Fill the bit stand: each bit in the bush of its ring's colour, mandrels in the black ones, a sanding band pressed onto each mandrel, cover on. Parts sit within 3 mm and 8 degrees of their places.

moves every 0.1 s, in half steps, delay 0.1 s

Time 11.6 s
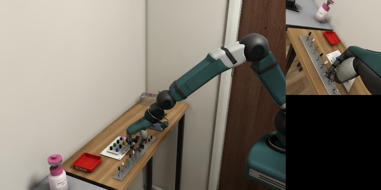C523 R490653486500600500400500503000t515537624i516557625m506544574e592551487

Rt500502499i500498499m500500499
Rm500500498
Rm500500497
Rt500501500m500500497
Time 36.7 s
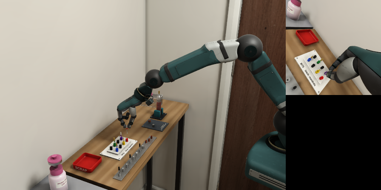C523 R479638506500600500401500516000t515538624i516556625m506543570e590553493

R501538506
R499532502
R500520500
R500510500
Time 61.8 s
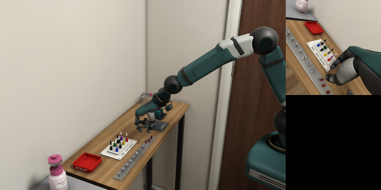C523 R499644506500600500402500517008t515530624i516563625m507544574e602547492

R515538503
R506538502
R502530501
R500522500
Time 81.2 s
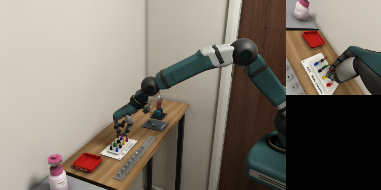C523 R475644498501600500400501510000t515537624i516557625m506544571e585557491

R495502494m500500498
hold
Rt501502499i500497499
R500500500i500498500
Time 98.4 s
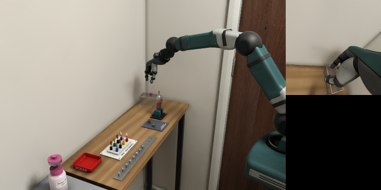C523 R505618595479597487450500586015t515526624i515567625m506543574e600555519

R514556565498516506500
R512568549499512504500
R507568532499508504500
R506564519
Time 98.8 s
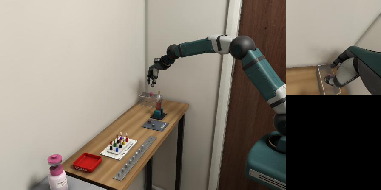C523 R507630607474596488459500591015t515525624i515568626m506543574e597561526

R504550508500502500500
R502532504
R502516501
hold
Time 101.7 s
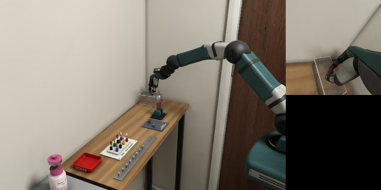C523 R508642612473596489462500593005t515531624i516559625m506544571e595566531

R492396483502492497500
R491398474503488495500
R486404464504482491500
R482410452505478489500
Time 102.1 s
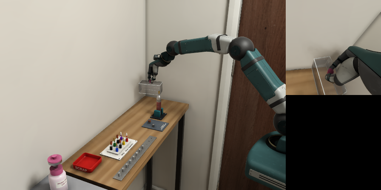C523 R507622609476596489457500591005t515531624i516559625m506543571e597561527

R477420441507472486500
R475432434509468487500
R473450433510466485500
R474462432512466486500
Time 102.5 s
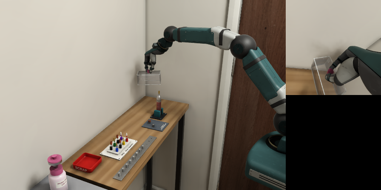C523 R504605598487599491441500581005t515531624i516559625m506543571e597559522

R476472433511466488500
R477480431512466489500
R474488432512466489500
R476492433512466489500
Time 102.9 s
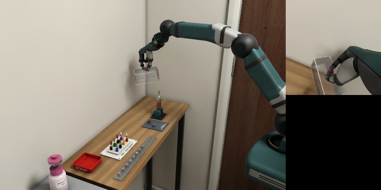C523 R499599584497600498423500563005t515531624i516559625m506543571e596556517

R476496433514466490500
R477498431514466493500
R477502431514466493500
R478508432514466493500
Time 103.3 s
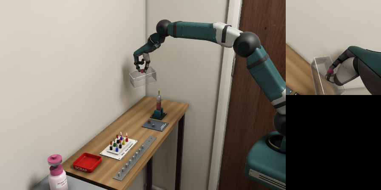C523 R495597571503600508409500542005t515531624i516559625m506543571e596554511

R478510432515466496500
R478512429517466497500
R478512429517466497500
R478516429517466497500
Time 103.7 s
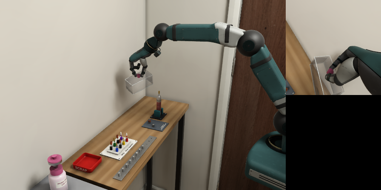C523 R490599557504598521402500518005t515531624i516559625m506543571e597551506

R479520428517466500500
R478522425519466501500
R478524425518468502500
R478526425518468502500
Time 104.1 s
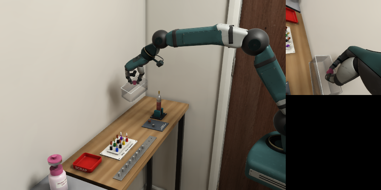C523 R486603543498594534400500493005t515531624i516559625m506543571e599549500

R478530422518468502500
R477532419517468504500
R475536415508478503500
R472540413496488499500
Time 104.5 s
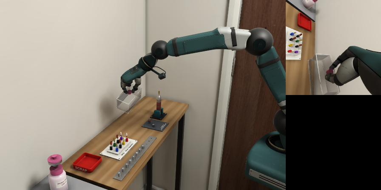C523 R481609528487589544405500470005t515531624i516559625m506543571e599548495

R469544411486498495500
R470546412480504494500
R474542422480506494500
R477540434485506494500
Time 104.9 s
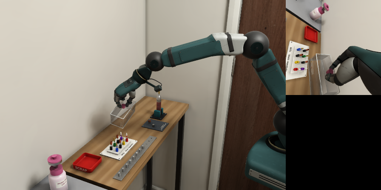C523 R475618510487592537406500467005t515531624i516559625m506543571e594551492

R482530452488504497500
R489522466491504499500
R495510482
hold
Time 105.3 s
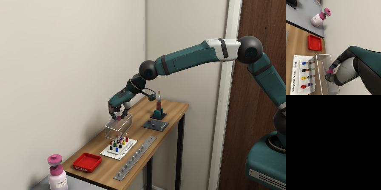C523 R471625499491595529405500470005t515531624i516559625m506543571e589554489

hold
hold
R501508491500496500500
R502518482502494501500
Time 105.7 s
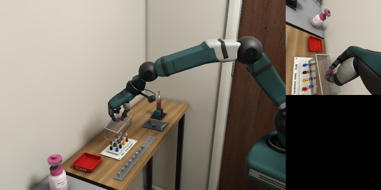C523 R471626498491596528404500470005t515531624i516559625m506543571e588554489

R503532485
R502540494
R500542500
R500538500
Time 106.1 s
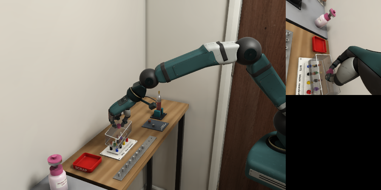C523 R472633496490595529405500468005t515531624i516559625m506543571e587555488

R502530501
R501522503
R500518507
R498516511500502500500
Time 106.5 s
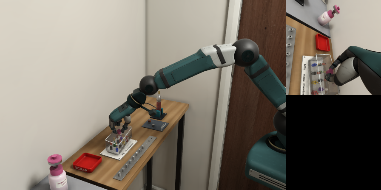C523 R472639496490595529405500468005t515531624i516559625m506543571e586556489

R497514515
R497512515500502500500
R497508512500502500500
R498508511t501502500i500499500
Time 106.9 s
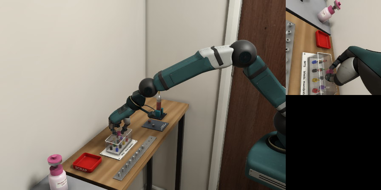C523 R471642499491595529405500470005t515531624i516559625m506543571e584558490

Rt500501500
R501504503t500499500i500501500
Rt500497500i500503500
Rt500495500i500506500
Rt500494500i499510500m500500501
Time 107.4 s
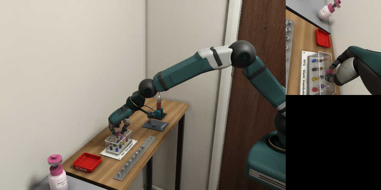C523 R471643500491595529405500470007t515530624i516560625m506543571e583558490

Ri499510500m500500502
Rt500497500i499509500m500500502
Rt500498500m500500502
Rt500498500i499503500
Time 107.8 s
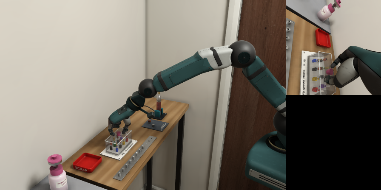C523 R471643500491595529405500470017t515525624i515570625m506543573e583558490

R500500500t500499500i499501500
R500490500i500499500
R502476501498502499500t500498500i501500500
R509468501489514498500t500497500i500501500
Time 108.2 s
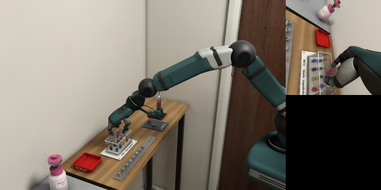C523 R471642500491595529405500470019t515524624i515572625m506543574e583558490

R514468500481524496500t500497500i500501500
R513474502481524496500
R511480502485520497500
R511484502487518498500
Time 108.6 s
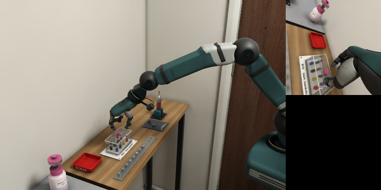C523 R473636499497598519401500484022t515521624i515573625m506543574e586556490

R512484501487518498500
R513480502487518498500
R513480502484522499500
R513478502483524500500
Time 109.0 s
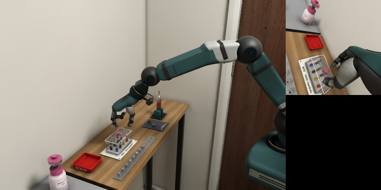C523 R476632499500600509400500498022t515521624i515573625m506543574e589554490

R513476502484522502500
R509468501490514500500
R504464501
R500474500
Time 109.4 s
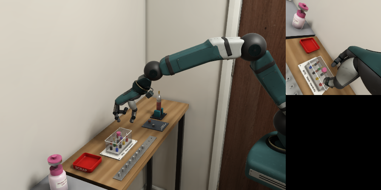C523 R478626499500600500401500511022t515521624i515573625m506543574e592552491

hold
hold
hold
hold
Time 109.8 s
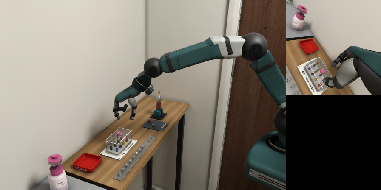C523 R478624499500600500401500511022t515521624i515573625m506543574e593551491

hold
hold
hold
hold
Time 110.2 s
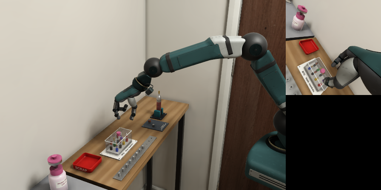C523 R478624499500600500401500511022t515521624i515573625m506543574e593551491

hold
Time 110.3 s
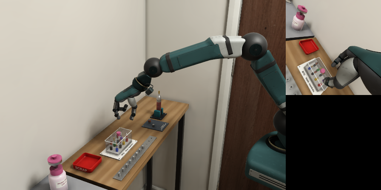C523 R478624499500600500401500511022t515521624i515573625m506543574e593551491

hold
hold
hold
hold
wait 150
done
